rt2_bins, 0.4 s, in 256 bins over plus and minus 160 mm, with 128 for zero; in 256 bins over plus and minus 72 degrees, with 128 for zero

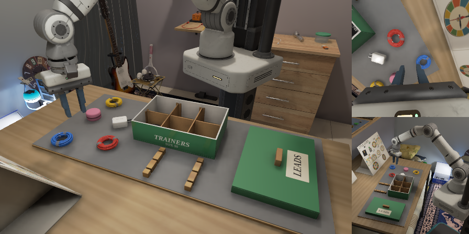R 701 48 109, 1 0 -100, 100 -3 1, 31. Camera 858 672 456, -54 -64 -54, -76 65 -1

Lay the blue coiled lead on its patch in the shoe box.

0 145 114 126 128 130 132 184
